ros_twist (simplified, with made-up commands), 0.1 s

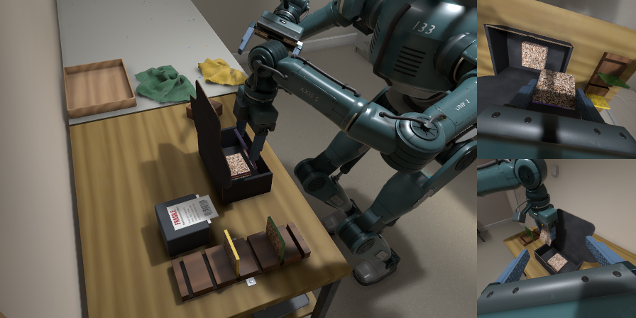R 438 -88 278, 70 63 -35, 71 -65 27, 110. L 547 67 167, 17 0 -99, 2 100 1, 74. Base. Camera 819 634 725, -29 -66 -70, -92 38 3

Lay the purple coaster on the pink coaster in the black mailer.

right_twist: {linear: {x: 0.000, y: 0.000, z: 0.000}, angular: {x: 0.00, y: 0.00, z: 0.00}}
right_gripper: {position: 0.110}
left_twist: {linear: {x: -0.032, y: -0.179, z: -0.069}, angular: {x: -0.02, y: 0.16, z: 0.01}}
left_gripper: {position: 0.070}
cmd_vel: {linear: {x: 0.000, y: 0.000}, angular: {z: 0.00}}
